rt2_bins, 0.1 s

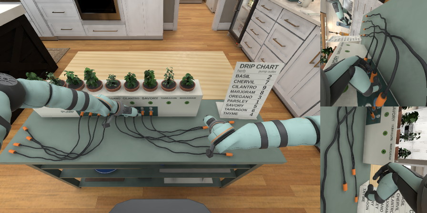R 447 -236 898, 29 -57 -77, 89 45 0, 8, tips 15 25 91, 15 54 92, 5 37 62. L 559 136 824, 46 1 -89, -2 100 0, 3, tips 16 -29 90, 15 -50 91, 6 -38 53. Base. Head 0 45. Camera 118 0 1411, 65 0 -76, 0 -100 0

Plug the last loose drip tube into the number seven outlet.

0 128 128 128 128 128 128 228 128 128 128 128 128 128 128 128 128 129 128 128 128 125 126 255 128 128 128 128 128 128 128 128 128 128 128 128 128 128
